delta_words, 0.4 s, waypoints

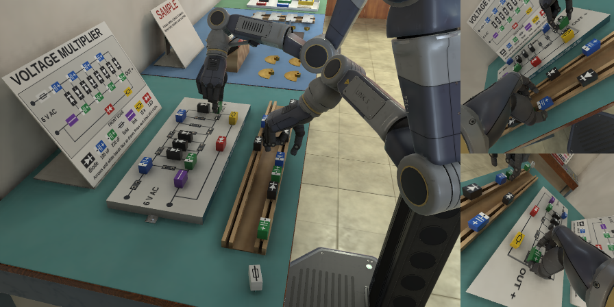R -36 523 1005, 0 100 -1, -23 0 -97, 19, tips 15 23 124, 14 69 125, 7 45 63, -10 43 56, -22 41 51. L 124 518 773, 0 100 0, 97 0 -24, 30, tips 15 -16 125, 15 -78 126, 7 -44 74, -10 -40 66, -21 -39 60. Base. Camera 583, 0 57 82, 100 0 0

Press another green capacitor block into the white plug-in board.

R down 2 near 1 tipaway 1 close 15t501513497i502487497m500500500r500499500l500500500 L right 0 tipaway 0 open 1t500500500m499500500r500500500l500500500 B500500500
